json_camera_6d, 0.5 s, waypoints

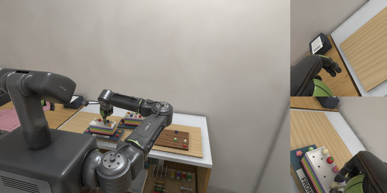R -236 142 1032, -1 91 42, -27 -40 87, 6, tips 15 31 124, 16 59 126, 7 44 71, -10 40 63, -21 39 57. L -583 92 1048, -1 91 41, -26 40 -88, 69, tips 15 -5 124, 23 -89 125, 6 -88 125, -10 -40 66, -22 -39 60. Base. Camera 1536, 1 -91 -42
{"right": {"position": [-0.236, 0.142, 1.032], "rotation": [-0.962, 0.103, -0.253, -0.273, -0.402, 0.874], "gripper": 0.006, "thumb": [0.015, 0.031, 0.124], "index": [0.016, 0.059, 0.126], "middle": [0.007, 0.044, 0.071], "ring": [-0.010, 0.040, 0.063], "little": [-0.021, 0.039, 0.057]}, "left": {"position": [-0.583, 0.092, 1.048], "rotation": [0.966, 0.116, -0.230, -0.257, 0.398, -0.880], "gripper": 0.069, "thumb": [0.015, -0.005, 0.124], "index": [0.023, -0.089, 0.125], "middle": [0.006, -0.088, 0.125], "ring": [-0.010, -0.040, 0.066], "little": [-0.022, -0.039, 0.060]}, "base": [0.000, 0.000, 0.000]}

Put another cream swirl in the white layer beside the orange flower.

{"right": {"position": [-0.236, 0.146, 1.036], "rotation": [-0.958, 0.110, -0.265, -0.287, -0.399, 0.871], "gripper": 0.000, "thumb": [0.015, 0.034, 0.124], "index": [0.016, 0.056, 0.124], "middle": [0.007, 0.044, 0.071], "ring": [-0.010, 0.040, 0.062], "little": [-0.021, 0.039, 0.057]}, "left": {"position": [-0.583, 0.092, 1.049], "rotation": [0.966, 0.116, -0.229, -0.257, 0.398, -0.881], "gripper": 0.069, "thumb": [0.015, -0.005, 0.124], "index": [0.023, -0.089, 0.125], "middle": [0.006, -0.089, 0.125], "ring": [-0.010, -0.040, 0.066], "little": [-0.022, -0.039, 0.060]}, "base": [0.000, 0.000, 0.000]}
